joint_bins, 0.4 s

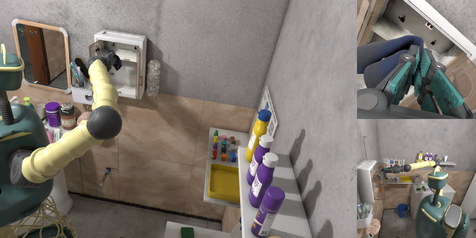R joints 148 37 73 121 64 29 58, 609 117 1505, 67 72 -17, 73 -60 34, 5. Torso joints 630. Base. Camera 14 -1268 2110, 52 65 -55, 82 -57 11

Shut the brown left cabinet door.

136 126 128 131 145 135 131 9 128 128 128 128
